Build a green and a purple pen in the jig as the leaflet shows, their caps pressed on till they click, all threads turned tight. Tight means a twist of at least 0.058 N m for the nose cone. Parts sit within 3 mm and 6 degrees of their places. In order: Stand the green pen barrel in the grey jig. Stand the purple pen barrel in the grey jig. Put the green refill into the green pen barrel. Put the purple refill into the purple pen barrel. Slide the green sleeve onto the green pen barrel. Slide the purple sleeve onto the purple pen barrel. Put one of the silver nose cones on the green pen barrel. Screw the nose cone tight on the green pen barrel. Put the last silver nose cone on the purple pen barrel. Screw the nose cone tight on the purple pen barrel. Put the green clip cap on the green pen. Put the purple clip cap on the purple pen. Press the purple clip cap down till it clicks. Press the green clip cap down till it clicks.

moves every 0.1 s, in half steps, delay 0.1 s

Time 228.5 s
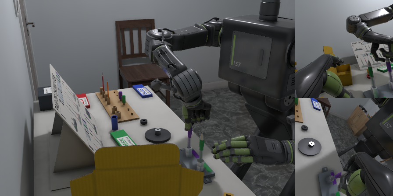C523 R532621467500600500544500590002t517534607i518560608m507544574r490540566l479539560e506562513 L553622427428562532570565531096t515512623i521394624m504394625r487393622l472396602e652639465

R501498502500504500500t500498499i500498499
R501500502500506500500t501501498i501497498m500500498r500501498l500501498
R499500503500522500500t501505497i501496497m500500497r500500497l501500497e494496507
R499498503500544500500m500500497l501500497
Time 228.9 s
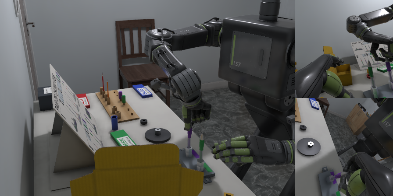C523 R532622466500600500548500588002t518534606i519558607m507544573r490541565l479539559e506562514 L553622427428562532570565531096t515512623i521394624m504394625r487393622l472396602e652638465

R498498501498570501500t501506498i501495498m500500497r500500497l501501497
R498498501498590501500i501494498m500500497r500500497l501500497e459508556
R496498501500600500500m500500497r500500497l500500498
R496498501499602498500m500500497r500500497l500500498e454498579
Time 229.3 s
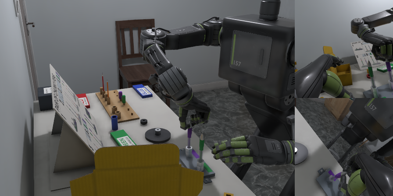C523 R532621466499600500587501549001t518535606i519557608m507544569r490540561l479539555e498563525 L553622427428562532570565531096t515512623i521394624m504394625r487393622l472396602e652638465

R497498503497600499500i501494497m500500497l500500498
R497500503498602501500m500500497r500501497l500501498e465482590
R497500503500602500500
R498498505499600498500m500501498l500501499e480462580
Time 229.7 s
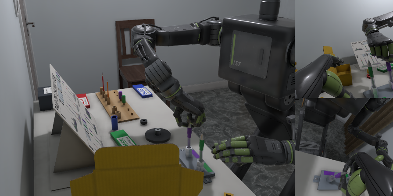C523 R531622466499600500597501477001t518535606i519557608m507544565r491541558l479540552e491560542 L553622427428562532570565531096t515512623i521394624m504394625r487393622l472396602e652639464

R498498505497592499500m500501498r499501499l500501499
R498498505498582501500
R500498504498570501500
R501498504498560501500r500502499l500501499e517422500
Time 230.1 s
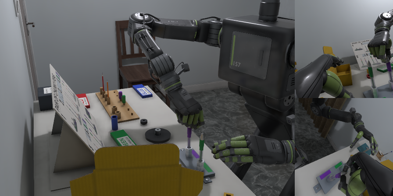C523 R530621466500600500563500423001t518535606i519557608m507545563r490542556l478541551e490548552 L553621427428562532570565531096t515512623i521394624m504394625r487393622l472396602e652639464

R501498504500552500500
R502498506502548499500e513456495
R502500506502550499500e495512508
R500500504500552500500
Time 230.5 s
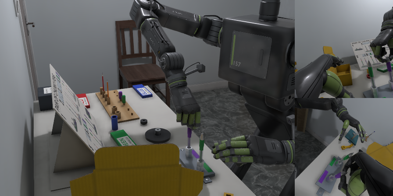C523 R530621467500600500531500405001t517535606i519557608m507545563r490543556l478542551e492540551 L553622427428562532570565531096t515512623i521394624m504394625r487393622l472396602e652639465

R498500505498558501500
R500500504500566500500
R501498504500580500500
R501498504500592500500e508524442
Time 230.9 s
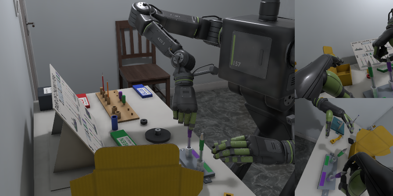C523 R530622467500600500486500401001t517535606i519557608m507545563r490543556l478542550e491546549 L553622427428562532570565531096t515512623i521394624m504394625r487393622l472396602e652639465

R501498504498584501500
R501498502499566503500
R501498504501538502500
hold
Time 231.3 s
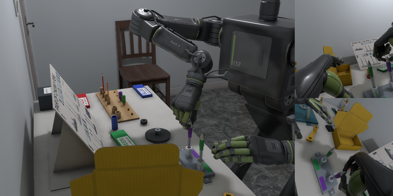C523 R530621468500600499437499422001t517535606i519557608m507545563r490543556l478542550e493549538 L553622427428562532570565531096t515512623i521394624m504394625r487393622l472396602e652638465

hold
Rt502503499i500496498
Rt502502500i500498499m500500501r500500501l500500501
Rt500501500i500499500
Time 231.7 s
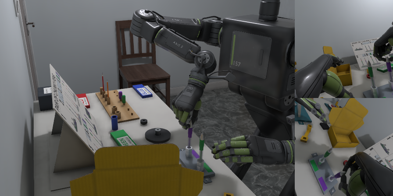C523 R530621468500600500435500424001t517535606i519557608m507545563r490543556l478542551e493549538 L553622427428562532570565531096t515512623i521394624m504394625r487393622l472396602e652638465

Rt500499500i501501500m500500499r500500499l500500499
Rt500497500i500503500m500500499r500500499l500500499
Rt500495500i500504500
hold
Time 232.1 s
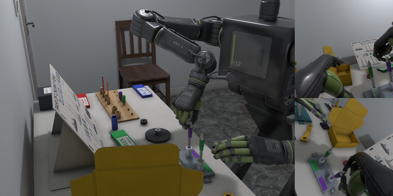C523 R530621468500600500435500424004t517533606i519559608m507545563r490543555l478542550e493549538 L553622427428562532570565531096t515512623i521394624m504394625r487393622l472396602e652638465

Rt500499500i499504500m500499504r500500503l501499503
Rm500498507r500499504
Rt501501500m500498507r500498507l500499504
R502500499m500500506r500499504l501497504
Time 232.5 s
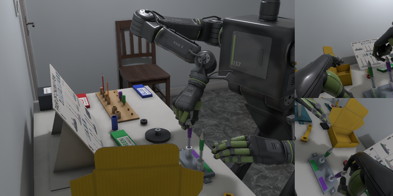C523 R530621468500600500435500424008t517531606i518563608m507543568r490542559l478541553e493549538 L553622427428562532570565531096t515512623i521394624m504394625r487393622l472396602e652638465

Rm500501505r499500503l501498504
Rr500500502l501499503
R501498502r500500502
Rr500500502l500500502
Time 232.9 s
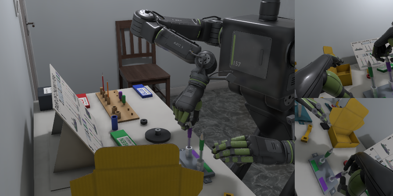C523 R531622467500600500435500424008t517531606i518564608m507544574r490541564l479539558e494549537 L553622427428562532570565531096t515512623i521394624m504394625r487393622l472396602e652638465

hold
Rr500499501
Rr500499501l500500501
hold
R501498502
R503498501501502497500
hold
R501498502500500500500
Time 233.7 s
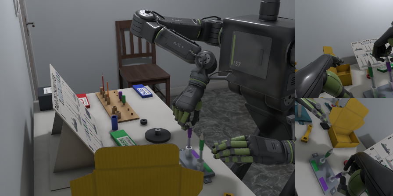C523 R531622467501600500435501424008t517531606i518564608m507544574r490541566l478539560e494549537 L553622427428562532570565531096t515512623i521394624m504394625r487393622l472396602e652638465

hold
hold
Rt500505500i500495500
hold
Ri501495500
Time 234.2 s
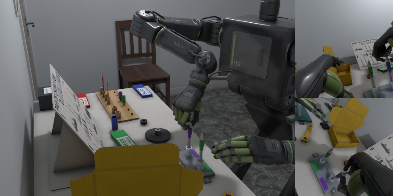C523 R531622467500600500435500424003t517534606i518560608m507544574r490541566l478539560e494549537 L553622427428562532570565531096t515512623i521394624m504394625r487393622l472396602e652638465

Ri501495500
Rt501503497i502493496m500500499r500500499l501500499
Rt502511493i503488492m500500497r500500497l501500497
Rt502518488i503483487
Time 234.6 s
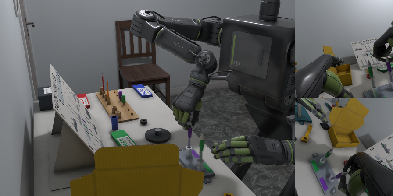C523 R531622467500600500435500424001t518535606i521557608m507544572r490541565l479539558e494549537 L553622427428562532570565531096t515512623i521394624m504394625r487393622l472396602e652638465

Rt502518489m500500497r500500497l501500497
Rt502518489i500483488m500500497r500500497l501501497
Rt504517489i502483488m500500497
Rt503513492i502487491m500500497r500500497l500500498
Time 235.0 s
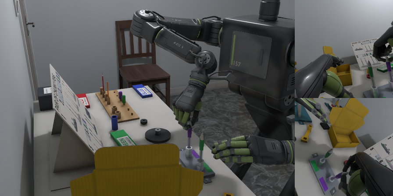C523 R531622467500600500435500424000t517535606i519558608m507544568r490540561l479540555e494549537 L553622427428562532570565531096t515512623i521394624m504394625r487393622l472396602e652638465

Rt502508495i502491494m500500497l500500498
Ri501492495m500500497r500501497l500500498
Rt501508496m500500497l500501498
Rr500501498
